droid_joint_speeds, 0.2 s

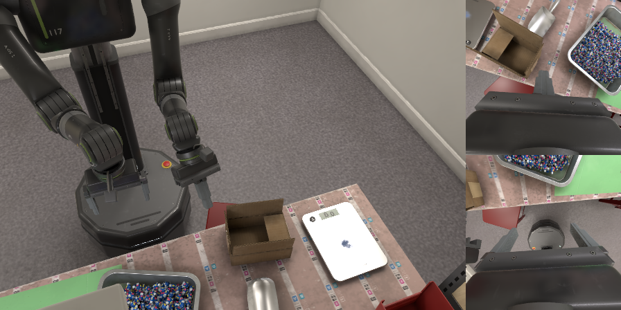R joints 49 -17 69 -8 -116 20, 588 -9 225, 0 0 -100, 0 -100 0, 110. L joints 22 -5 95 -13 -80 -161, 625 194 170, 60 10 -79, 24 -97 5, 0. Torso joints 793. Camera 1187 46 1044, -60 23 -76, 34 94 2

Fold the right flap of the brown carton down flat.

[0.00, 0.00, 0.01, 0.00, 0.00, 0.00, 0.00, 0.11, 0.00, -0.22, -0.08, -0.09, -0.15, 1.00, 0.000]
